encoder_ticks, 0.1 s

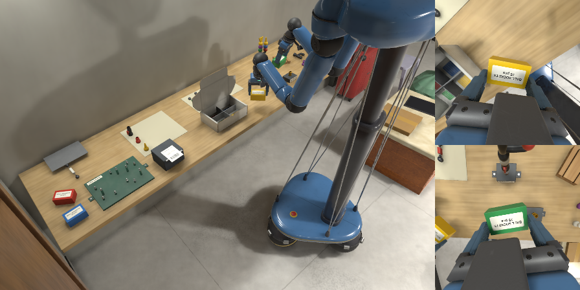R joints 8 5 120 2 -111 -7, 485 -266 1074, 26 0 -97, 0 -100 0, 85. L joints -26 11 98 4 -103 -32, 471 11 993, 7 -10 -99, -85 -52 0, 85. Torso joints 830. Base. Camera -269 1313 2049, 45 -55 -70, -80 -60 -4
2140,2107,3416,2072,791,1966,85,1754,2171,3169,2091,875,1689,85,830,0,0,2048

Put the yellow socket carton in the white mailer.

2139,2108,3416,2071,790,1967,83,1777,2167,3224,2082,829,1774,83,830,0,0,2048
